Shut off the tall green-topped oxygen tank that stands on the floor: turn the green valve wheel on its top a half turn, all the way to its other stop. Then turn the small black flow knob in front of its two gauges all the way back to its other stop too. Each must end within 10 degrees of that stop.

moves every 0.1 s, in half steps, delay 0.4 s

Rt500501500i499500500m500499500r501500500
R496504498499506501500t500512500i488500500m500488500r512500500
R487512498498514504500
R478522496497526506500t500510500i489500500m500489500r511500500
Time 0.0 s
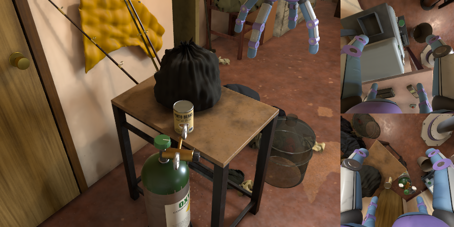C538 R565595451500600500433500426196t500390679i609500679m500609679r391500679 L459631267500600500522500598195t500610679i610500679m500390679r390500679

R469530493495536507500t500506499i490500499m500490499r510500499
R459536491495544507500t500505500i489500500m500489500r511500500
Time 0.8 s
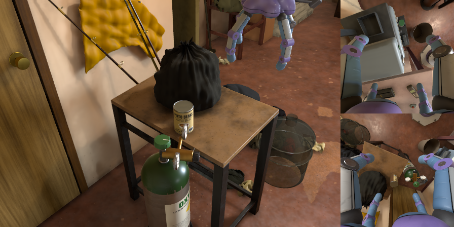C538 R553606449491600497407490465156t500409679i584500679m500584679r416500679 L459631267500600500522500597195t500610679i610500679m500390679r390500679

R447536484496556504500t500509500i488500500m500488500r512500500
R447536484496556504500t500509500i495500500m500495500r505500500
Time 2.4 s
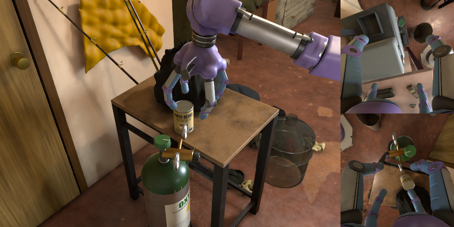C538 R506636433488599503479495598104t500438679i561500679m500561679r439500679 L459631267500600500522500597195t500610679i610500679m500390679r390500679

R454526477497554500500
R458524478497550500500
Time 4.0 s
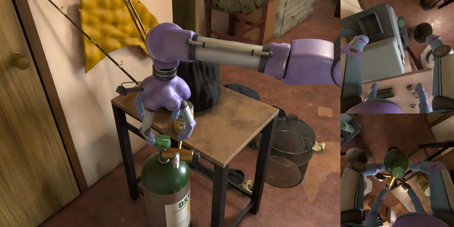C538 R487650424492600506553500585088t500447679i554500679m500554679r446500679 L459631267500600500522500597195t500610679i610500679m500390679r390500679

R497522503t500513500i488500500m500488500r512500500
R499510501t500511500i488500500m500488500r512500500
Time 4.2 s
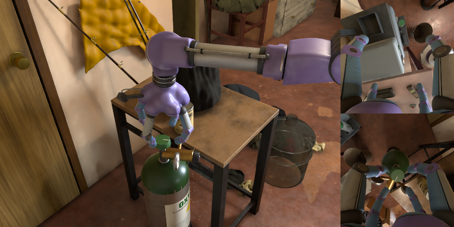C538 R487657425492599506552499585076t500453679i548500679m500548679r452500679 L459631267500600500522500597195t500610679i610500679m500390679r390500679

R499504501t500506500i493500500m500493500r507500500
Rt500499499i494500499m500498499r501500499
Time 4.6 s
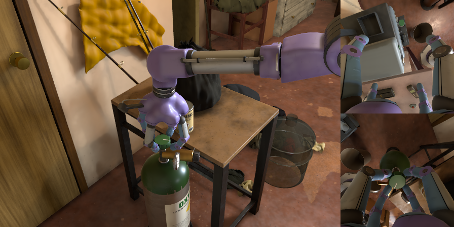C538 R486662425491599506552499585047t500468680i534500679m500534679r466500679 L459631267500600500522500597195t500610679i610500679m500390679r390500679

R501502501504448499500t500519492i479499489m501477489r524501489
R501500501506428497500t500518492i478498489m502477489r525502488
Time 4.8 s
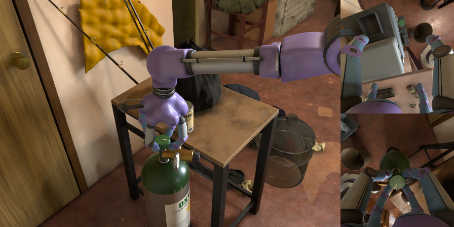C538 R486662425491599506551499586047t500467680i532500680m500534679r466500680 L459631267500600500522500597195t500610679i610500679m500390679r390500679

R501500501507416496500
R500500503507410496500i478497489m502476488
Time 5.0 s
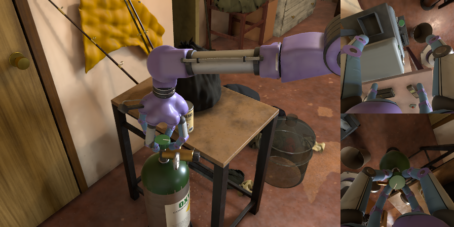C538 R486662425491599505543499590045t500468679i532501679m499533679r466499679 L459631267500600500522500597195t500610679i610500679m500390679r390500679

R500498503507408496500
R500498503510408496500
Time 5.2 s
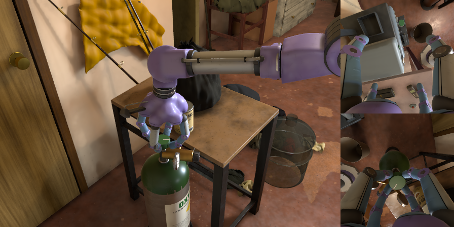C538 R486662425490599505519497598043t500470679i531502678m499532679r467499679 L459631267500600500522500598195t500610679i610500679m500390679r390500679

R500498503511408498500
R500498503510408499500
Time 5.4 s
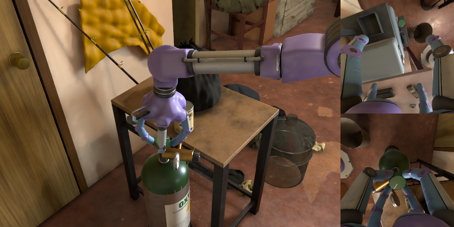C538 R486662425490599504486495599043t500470679i531502678m499533679r467500679 L459631267500600500522500597195t500610679i610500679m500390679r390500679

R498498504510408499500i479495489m502475487r524502488
R498498504510406499500
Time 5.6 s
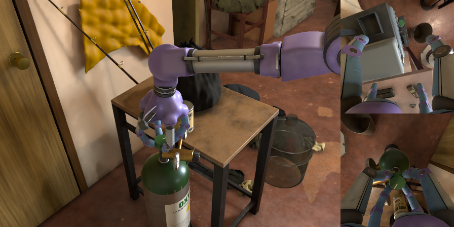C538 R486662425490599503454493588043t500470678i531502678m499533679r467500679 L459631267500600500522500597195t500610679i610500679m500390679r390500679

R498498504510406499500
R497496503511408500500
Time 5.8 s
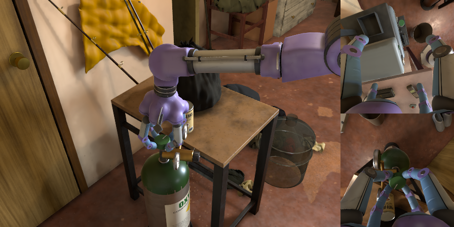C538 R486662425490599502427491568043t500471678i531502678m499533679r467500679 L459631267500600500522500597195t500610679i610500679m500390679r390500679

R497496503513408502500
R496496501511408503500t500515493i479494490m502474486
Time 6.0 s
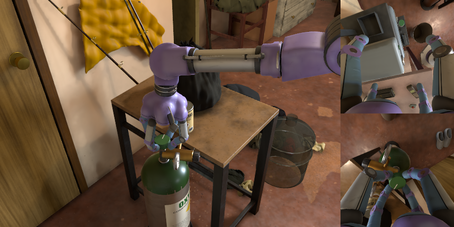C538 R486662425490600500405491530043t500471678i531502678m500533679r468500679 L459631267500600500522500597195t500610679i610500679m500390679r390500679

R496496501510408502500
R496496501510408502500
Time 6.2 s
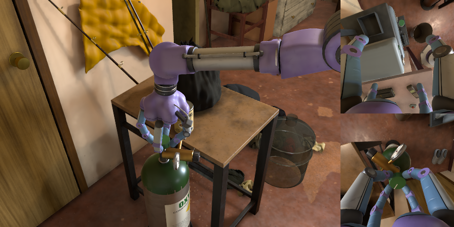C538 R487662425491600500401491505043t500471678i531502678m500534680r468501679 L459631267500600500522500597195t500610679i610500679m500390679r390500679

R496496501510414505500i480493491r524503487
R496496501510422505500
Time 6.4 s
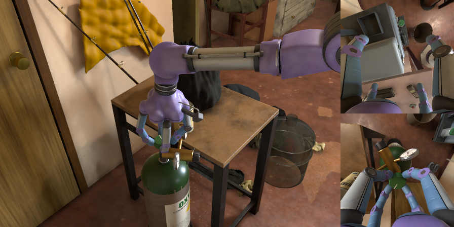C538 R487662425490600500408491463043t500471678i530502677m500533679r468500679 L459631267500600500522500597195t500610679i610500679m500390679r390500679

R497496500507438505500
R497496500506456503500
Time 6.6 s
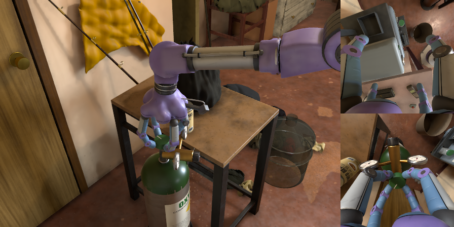C538 R486662425490600499425492434043t500470679i530502677m499533679r467500679 L459631267500600500522500597195t500610679i610500679m500390679r390500679

R497496500503474503500
Ri482493492m503475487r525506487
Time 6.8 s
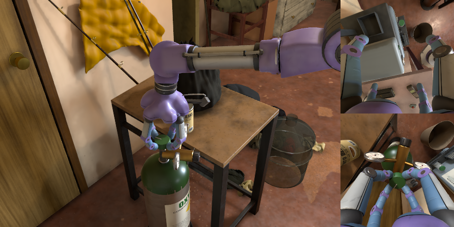C538 R486662425490599499446494416043t500470679i530501677m500533679r468500679 L459631267500600500522500598195t500610679i610500679m500390679r390500679

hold
Ri483491492m506475487r525508487
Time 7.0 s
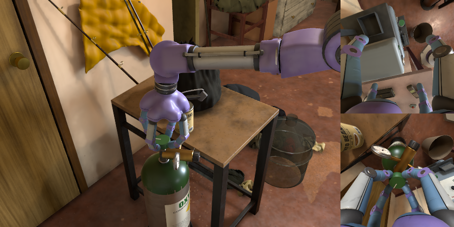C538 R487662425490599499458495409043t500470679i530502677m498532679r467498679 L459631267500600500522500597195t500610679i610500679m500390679r390500679

Rt499515493i483493493m504476488r524505488
Rt500508497i492496497m503488495r512504495
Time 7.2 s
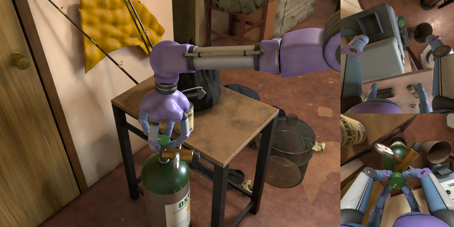C538 R487662425490599499459495409043t500470679i529503677m497532679r467498679 L459631267500600500522500597195t500610679i610500679m500390679r390500679

R496494501t500499500i500501500m500501500r499500500
R499486501t500498500i502500500m500502500r498500500
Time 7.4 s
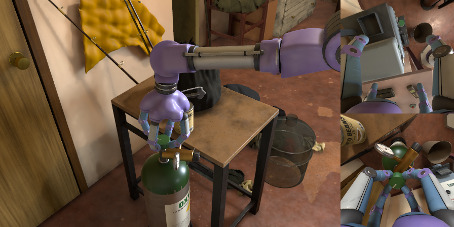C538 R487662425490599499459495409043t500470679i529503677m497532679r467498679 L459631267500600500522500597195t500610679i610500679m500390679r390500679

R501476501t500496500i504500500m500504500r496500500
R510468499500500503500t500490499i509499500m500510500r491501500
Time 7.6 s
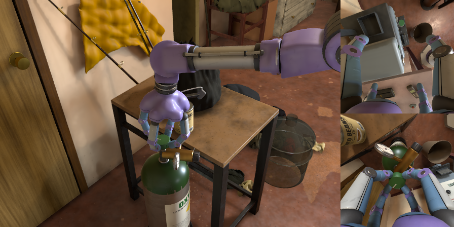C538 R486661425490599499459495409044t500469679i530503677m497532679r467498679 L459631267500600500522500597195t500610679i610500679m500390679r390500679

R520464495501504504500i510498501m501508500r493502500
R527460494500506506500t500494500i507498501m502505500
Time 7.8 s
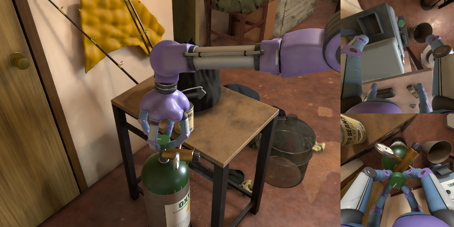C538 R486660425489599499459495409046t500468679i532503678m498533679r466498679 L459631267500600500522500597195t500610679i610500679m500390679r390500679

R534464493500512508500i503498501
R540472493501520513500
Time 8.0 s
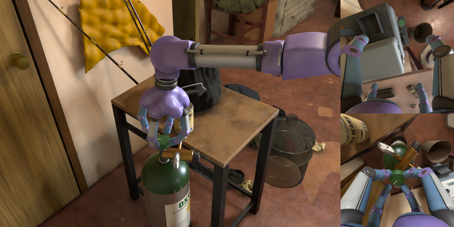C538 R487656425488599499459494409053t500464679i534503677m498536679r463498679 L459631267500600500522500598195t500610679i610500679m500390679r390500679

R543480490499524517500
R542486489496526520500
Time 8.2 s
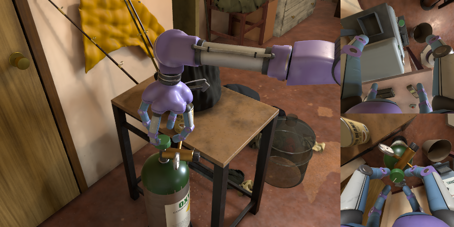C538 R490651425484599500457493410064t500458679i541501678m499541679r459499679 L459631267500600500522500597195t500610679i610500679m500390679r390500679

R543492490495528521500
R543498490495530521500
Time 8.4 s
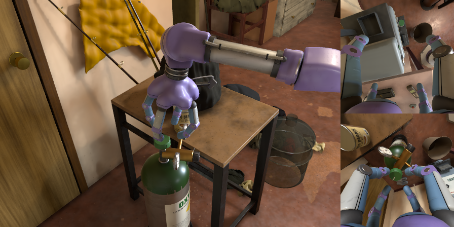C538 R494648424479598503450491414064t500458679i542500679m499541679r458500679 L459631267500600500522500597195t500610679i610500679m500390679r390500679

R540502490495530524500
R536506492493528525500
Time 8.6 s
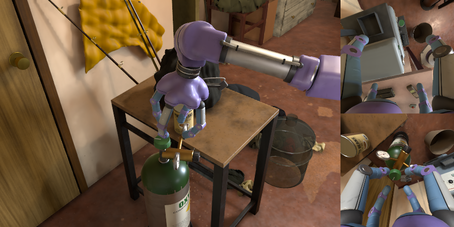C538 R497646423473596504444488418064t500458679i542500679m499541679r458500679 L459631267500600500522500597195t500610679i610500679m500390679r390500679

R533510491492526524500
R531512493490526525500
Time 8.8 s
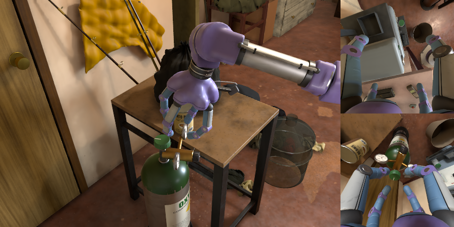C538 R501645422466594505437482425064t500458679i542500679m499541679r458500679 L459631267500600500522500597195t500610679i610500679m500390679r390500679

R530512491490526525500
R530514494490526525500
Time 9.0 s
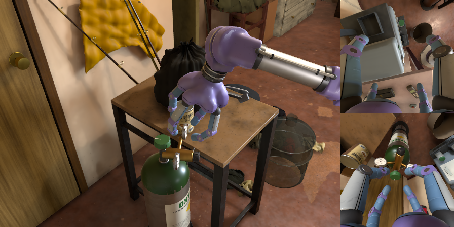C538 R506646421456590508430472434064t500458679i542500679m499541679r458500679 L459631267500600500522500598195t500610679i610500679m500390679r390500679

R527516494489526526500
R526518493488524528500
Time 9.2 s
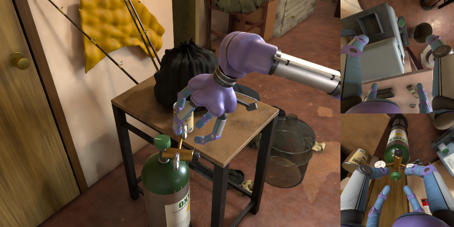C538 R508647420451587509428465440064t500458679i542500679m499541679r458500679 L459631267500600500522500598195t500610679i610500679m500390679r390500679

R524518494486522526500
R523520495485522528500
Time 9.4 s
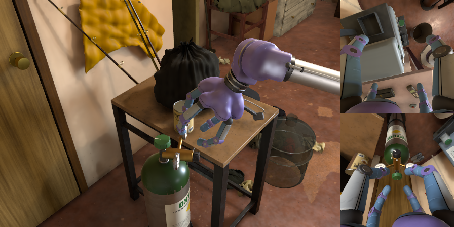C538 R511648420444582511426457449064t500458679i542500679m499541679r458500679 L459631267500600500522500597195t500610679i610500679m500390679r390500679

R523522495485522528500
R521524494485520528500
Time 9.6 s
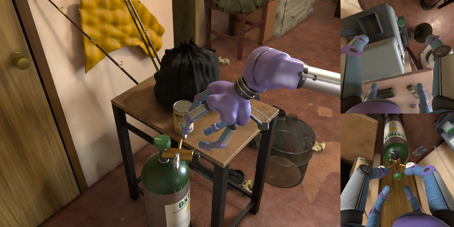C538 R514649419437577513426447458064t500458679i542500679m499541679r458500679 L459631267500600500522500597195t500610679i610500679m500390679r390500679

R519524494485520528500
R517526495483520529500
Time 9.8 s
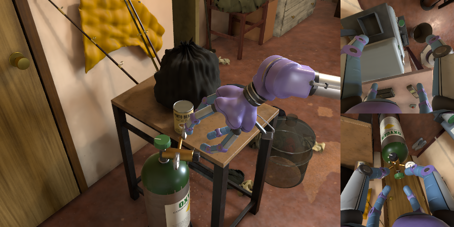C538 R516651419431571515429438468064t500458679i542500679m499541679r458500679 L459631267500600500522500598195t500610679i610500679m500390679r390500679

R516526496482518530500
R513526496480516529500
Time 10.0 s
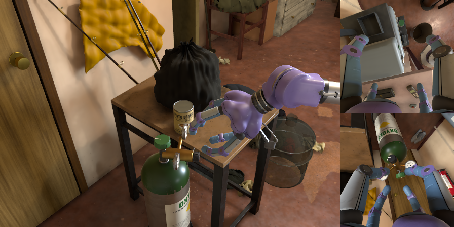C538 R518654418424563517435427480064t500458679i542500679m499541679r458500679 L459631267500600500522500597195t500610679i610500679m500390679r390500679

R513526496480516529500
R510528496480514529500
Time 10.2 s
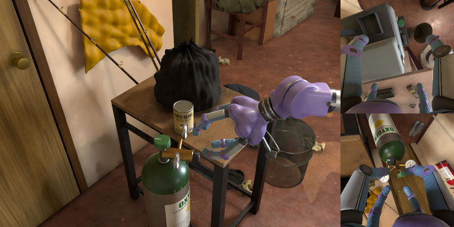C538 R520656418420558518440421487064t500458679i542500679m499541679r458500679 L459631267500600500522500597195t500610679i610500679m500390679r390500679

R509530498480512529500
R504530499479512530500
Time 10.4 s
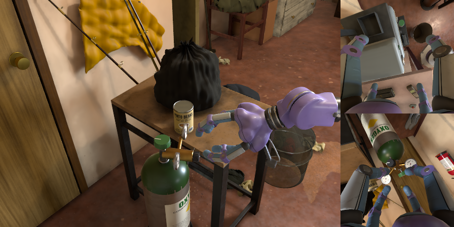C538 R521659417415549520450413499064t500458679i542500679m499541679r458500679 L459631267500600500522500597195t500610679i610500679m500390679r390500679

R501530499479512530500
R496532501479510530500
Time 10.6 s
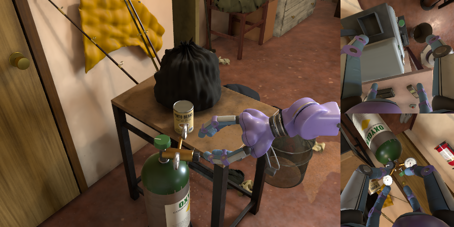C538 R522661417412543520457410506064t500458679i542500679m499541679r458500679 L459631267500600500522500597195t500610679i610500679m500390679r390500679

R491532502480510529500
R484532504482508525500
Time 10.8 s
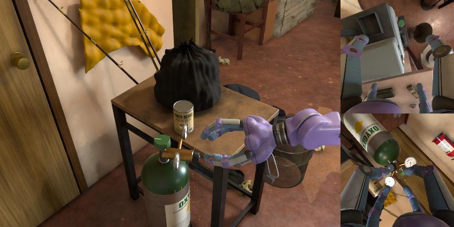C538 R522665417408533522471406517064t500458679i542500679m499541679r458500679 L459631267500600500522500597195t500610679i610500679m500390679r390500679

R480530505484506521500
R471524507489502515500
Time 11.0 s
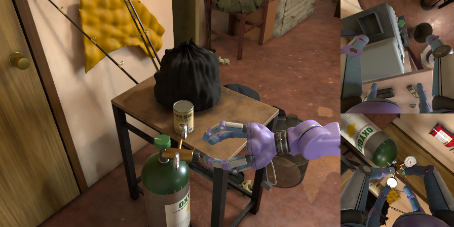C538 R522668417406524523482405526064t500458679i542500679m499541679r458500679 L459631267500600500522500597195t500610679i610500679m500390679r390500679

R467520509495502507500
R470512509
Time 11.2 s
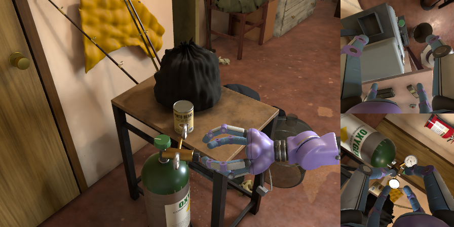C538 R520671418405517524491406532064t500458679i542500679m499541679r458500679 L459631267500600500522500597195t500610679i610500679m500390679r390500679

R480506505
R490502504
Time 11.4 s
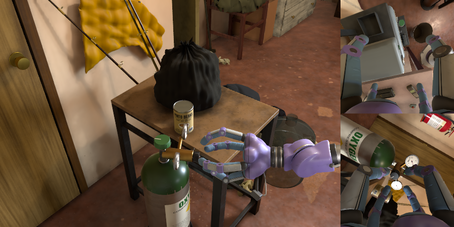C538 R517673418404513524496407535064t500458679i542500679m499541679r458500679 L459631267500600500522500597195t500610679i610500679m500390679r390500679

hold
hold
